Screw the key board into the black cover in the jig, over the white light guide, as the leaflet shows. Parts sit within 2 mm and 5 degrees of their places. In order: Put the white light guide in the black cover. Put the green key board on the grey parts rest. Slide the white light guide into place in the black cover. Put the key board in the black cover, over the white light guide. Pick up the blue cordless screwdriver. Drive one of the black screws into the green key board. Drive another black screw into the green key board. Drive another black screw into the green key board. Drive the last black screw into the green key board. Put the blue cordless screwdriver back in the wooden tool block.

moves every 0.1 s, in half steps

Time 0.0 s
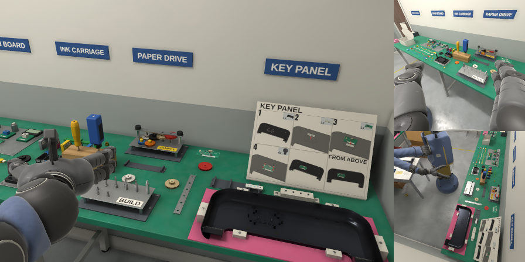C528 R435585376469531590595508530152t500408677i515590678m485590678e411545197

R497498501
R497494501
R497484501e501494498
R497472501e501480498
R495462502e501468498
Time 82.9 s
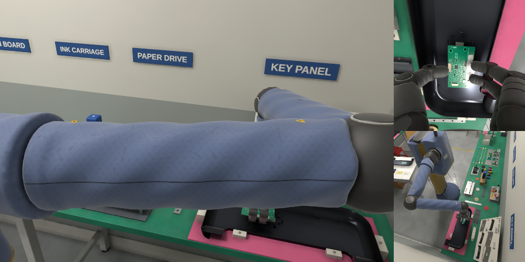C528 R551662428500600500476500403042t500467659i515532660m485532660e552549324

R507502497
R507502497500502500500
R507500497
R507500497
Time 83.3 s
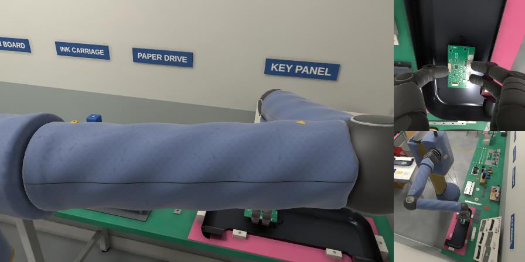C528 R554663428500600500475500403042t500467659i515532660m485532660e552550324

R507500497
R507502497
R507502497
R507502497
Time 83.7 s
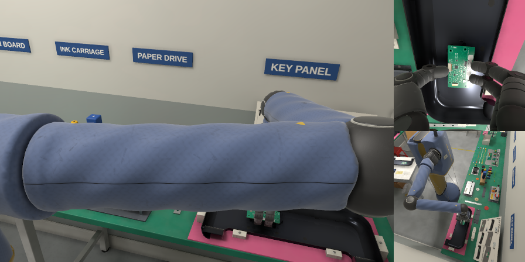C528 R556664428500600500475500403042t500467659i515532660m485532660e552550324

R506502498
R504504499
R501506497
R499506498
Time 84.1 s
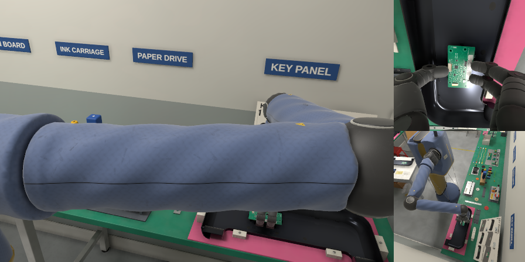C528 R557666427500600500475500403042t500467659i515532660m485532660e552550324

R497506499
R497504499
R497502499
hold
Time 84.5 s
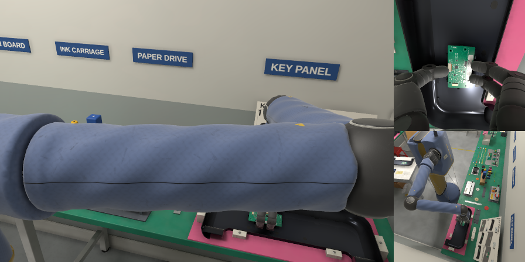C528 R557667427500600500475500403042t500467659i515532660m485532660e552551324

R497496499
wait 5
Rt500506498i500495498
Rt500503499i500497499m500497499
Rt500499499i500500499m500500499
Rt500497500i500502500m500502500
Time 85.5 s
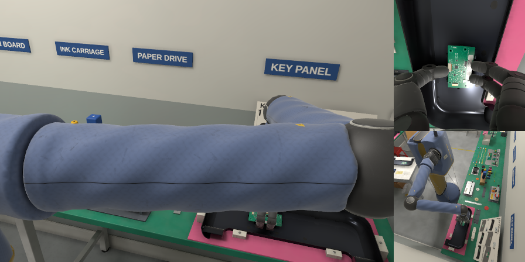C528 R557667427500600500475500403043t500467659i515532660m485532660e552551324

Rt500497500i500503500m500503500
Rm500503500
hold
hold
R497494499
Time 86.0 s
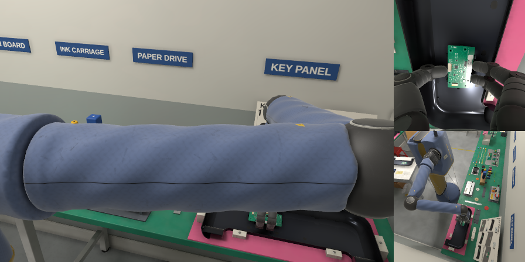C528 R557667427500600500475500403048t500464659i515535660m485535660e552551324

R497484499
R497470499
R497448499
R497432499
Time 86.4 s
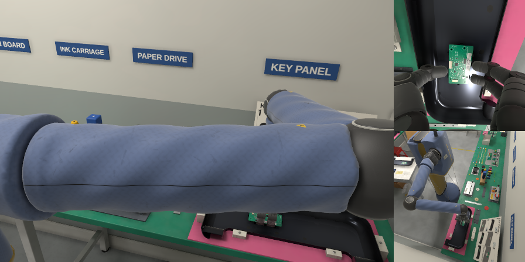C528 R557661427500600500475500403048t500464659i515535660m485535660e552550323

R497424499
R498428501
R497446499e498478501
R497462499e498474501
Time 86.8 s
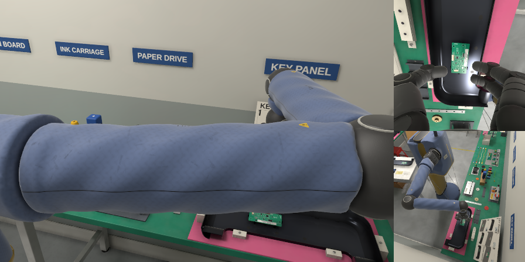C528 R557648427500600500475500403048t500464659i515535660m485535660e551547321

hold
R497492499
hold
hold
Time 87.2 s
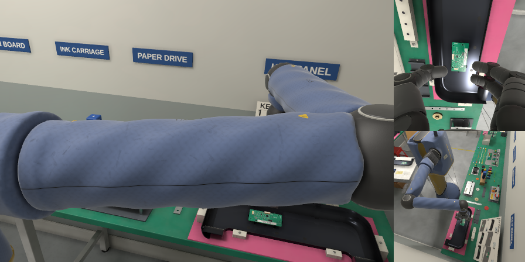C528 R557646427500600500475500403048t500464659i515535660m485535660e551545321

Rt500499501m500500501
Rt500492508i500508508m500507508
Rt500480516i500526517m500526517
Rt500457518i500539518m500538518
Rt500454511i500542511m500542511
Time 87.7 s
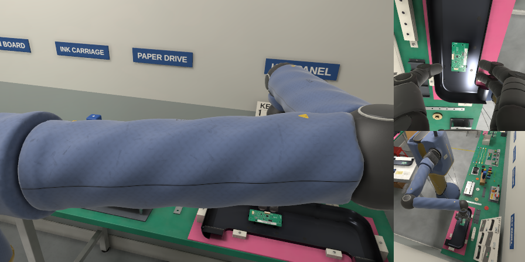C528 R557646427500600500475500403092t500444674i515558676m485558676e551545321

Rt500466503
Rt500483498
Ri500508498m500508498
Ri500505499
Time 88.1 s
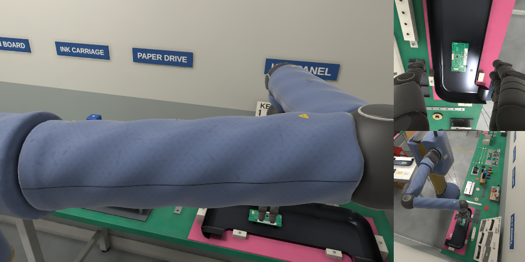C528 R557646427500600500475500403152t500409677i515586679m485586679e551545321

R497494499502500499500t500504500i500497499m500497499
R494480500503500497500t500512500i500489500m500489500e499494496
R488464502504500494500m500488500e497482493
R481446505508500486500t500510499i500490499m500489499e495478482
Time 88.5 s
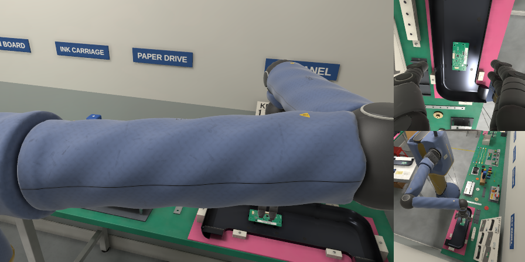C528 R556643428502600502475502403138t500419677i515579679m485579679e551544320

R479438506514500480500t500507499i500490499m500489499e494486468
R476436505518500474500t500507500i500489500m500489500e494498462
R476440505521498471500t500506500i500488500m500488500e493502460
R472440506522498468500t500507500i500488500m500487500e493502460
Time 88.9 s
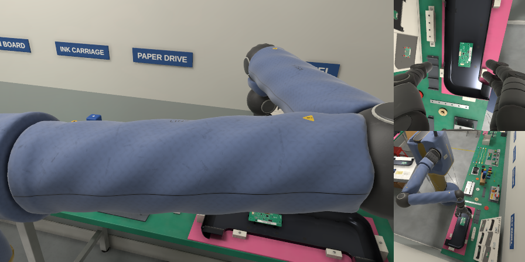C528 R553630429520597514477518404117t500427677i515567678m485566678e550542312

R469436508524498467500t500507500i500488500m500488500e494506462
R463434510526498467500t500508500i500488500m500488500e493500471
R451424519522498472500t500509500i500488500m500488500e495472491
R435412527517498483500t500509500i500489500m500495500e494442511
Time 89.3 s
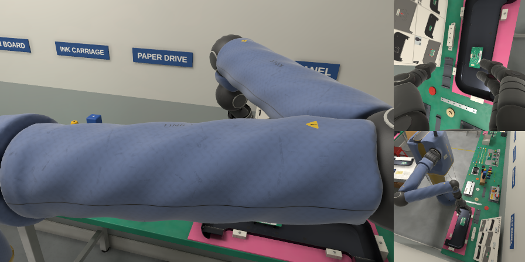C528 R546616432540586530485539409093t500436677i515553678m485551678e548538307

R419412535511496494500t500509500i500495500m500495500e491426533
R407420542508496503500t500510500i500496500m500497500e492430546
R397438545505494509500t500510500
R392454548505494509500t500499500
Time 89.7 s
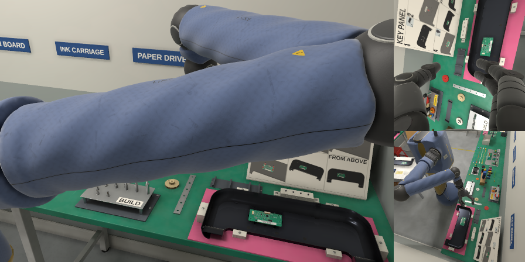C528 R527600441540584537487545412076t500448677i515546678m485547678e546520318

R386468550506494510500t500501500i500496500m500496500e480428565
R381480554504494511500t500504500i500499500m500499500e478428572
R381490554507492512500t500505500i500498500m500498500e475440574
R380496555507492512500t500501500i500502500m500501500e477448575
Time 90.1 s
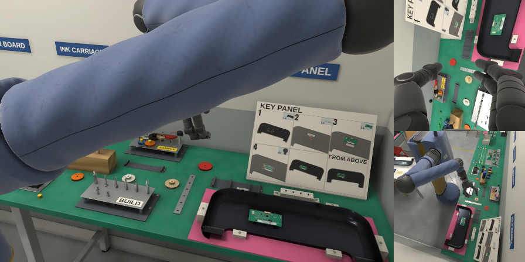C528 R503596452534584542488548413071t500451677i515544678m485544678e540501335

R383498553507492512500t500502500e474458578
R380498555505492513500e472460584
R380498555505492513500m500501500e469464582
R380496555506492515500e467468581
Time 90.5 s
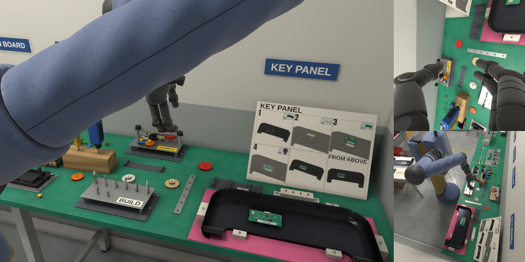C528 R479596463526585546488550414071t500452677i515546678m485545678e532489355

R381498554506492515500e466474579
R384498555505492513500e465478582
R382498556505494513500e462484585
R380496556505494513500e459486584
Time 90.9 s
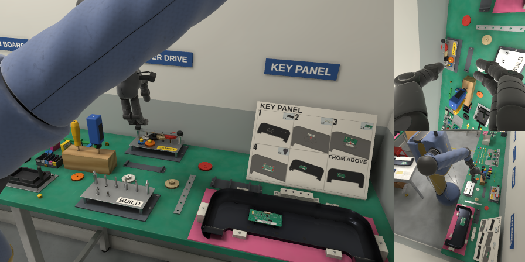C528 R455596474517585550488552416071t500452677i515546678m485545678e521481375

R384498555493494515500e453486584
R390496553479494517500e449488586
R400496551463496516500e444490588
R413496546454496515500e438496590
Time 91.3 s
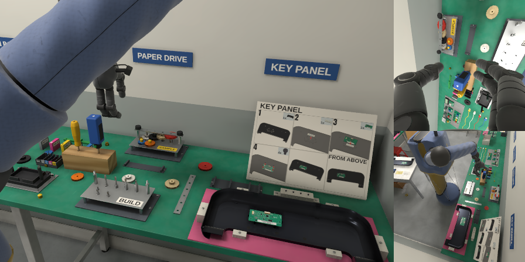C528 R432596485507592538486539409071t500453677i515546678m485545678e507475395

R421498545451498512500e429498595
R424498542453498507500e419502602
R426508537463498503500e421510596
R434518529474500504500e434516581
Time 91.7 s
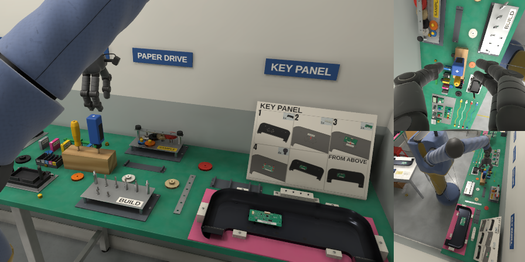C528 R417597493501600506486507401071t500453677i515546678m485545678e490475415

R454522520486500503500
R478520509
R494514500
R497508497502500499500
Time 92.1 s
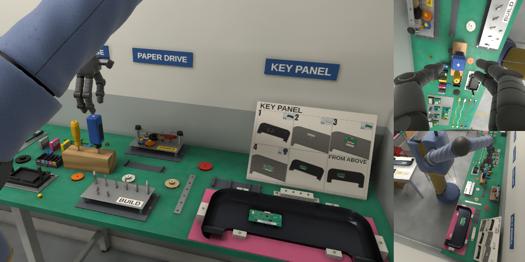C528 R411601496500600500486500401071t500453677i515546678m485545678e484477423

hold
R496500500
hold
hold
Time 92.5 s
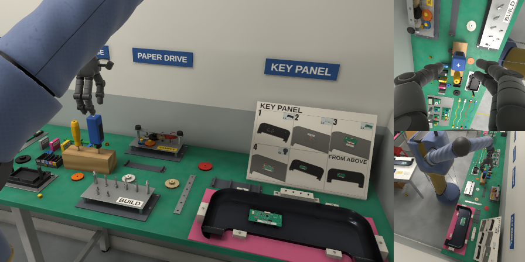C528 R410602496500600500486500401071t500453677i515546678m485545678e484478423

hold
hold
hold
R497498497
hold
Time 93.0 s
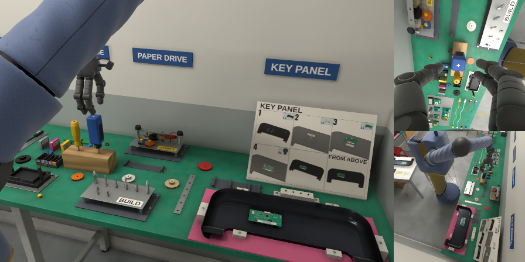C528 R411602496500600500486500401071t500453677i515546678m485545678e484478423

hold
R492510501
R486526503500502500500
R484548504500506500500
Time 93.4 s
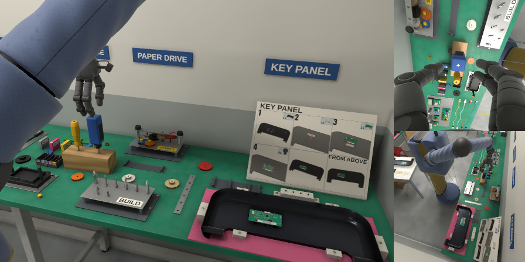C528 R410605496500600500485500401071t500453677i515546678m485545678e484479425

R488564502500506500500
R493584498500504500500e502550538
R495592498500502500500t500504500i500496500m500496500e502554538
R495586498t500505500i500495500m500495500e503552535
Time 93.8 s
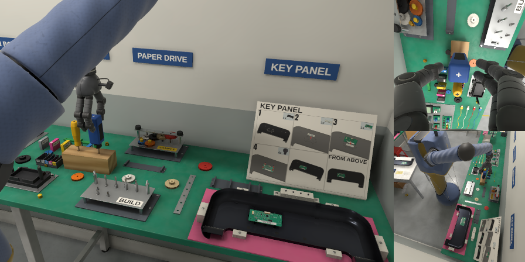C528 R408622497500600500482500402070t500453677i515546678m485545678e483488432

R497572497t500505500i500495500
R499548498t500505500i500495500m500495500
R497530499t500505500i500495500m500495500
R497514499t500508498i500495499m500495499
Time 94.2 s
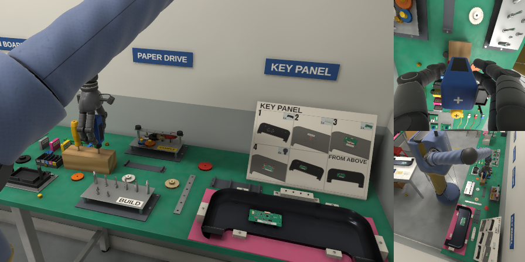C528 R408634496500600500482500402058t500459677i515540678m485539678e484496437

Rt500502500i500497500m500498500
Ri500499500
Rt500503501i500497501m500497501
Rt500505500i500495500m500496500
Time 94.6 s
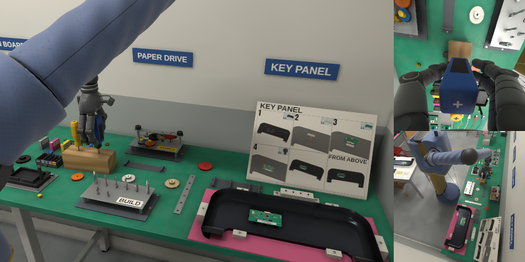C528 R408634496500600500482500402050t500463677i515536678m485536678e484496437

Rt500506500m500495500
Rt500506500i500495500m500495500
Rt500506500i500495500m500495500
Rt500506500i500495500m500495500
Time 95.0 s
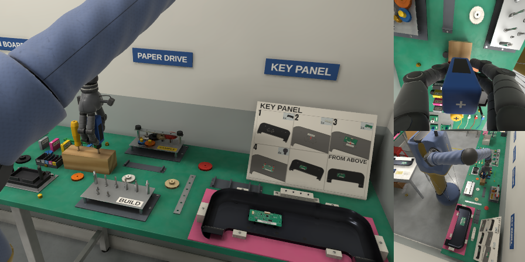C528 R408634496500600500482500402039t500470677i515531679m485531678e484496437

Rt500502500i500499500m500499500
Rt500511496i500492498m500492498
Rt500522492i500484495m500484495
Rt500529487i500477492m500478492
Rt500527489m500478493
Rt500528489i500477493m500478493
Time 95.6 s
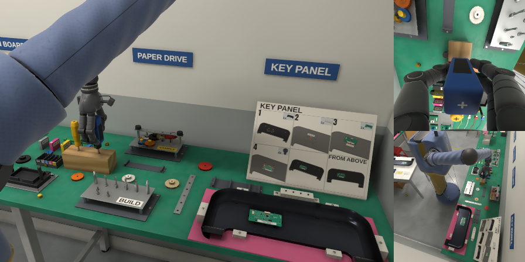C528 R408635496500600500482500402036t500472676i515530678m485530678e484496438

hold
hold
R497482499
R497466499
R497442499
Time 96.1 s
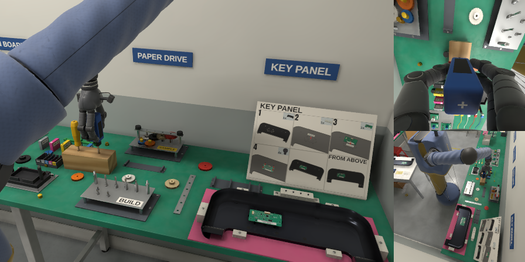C528 R408631496500600500482500402036t500472676i515530678m485530678e484495436

R497420499e498458473
R500398496e500442460
R505386492504498500500e507438446
R525400469519494499500e542448420
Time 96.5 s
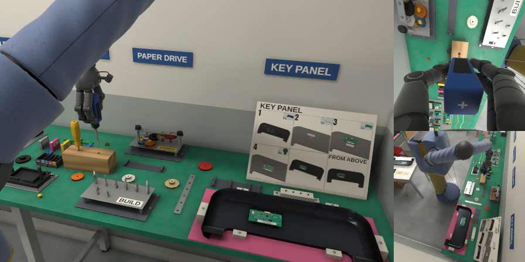C528 R409610495500600503483503402036t500472676i515530678m485530678e485483427

R546428446533492496500e575460394
R560464428541492495500e590480388
R564490422547492493500e592498392
R565510424547490488500e583512408
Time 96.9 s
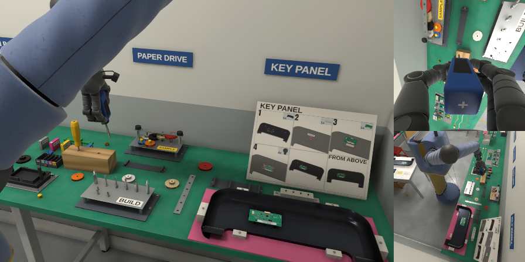C528 R423604481503594534490534407036t500472676i515530678m485530678e502478405

R567518428544490485500e571522424
R578514440531488480500e565526430
R595508453517486477500e561530425
R606502464503486475500e565532417
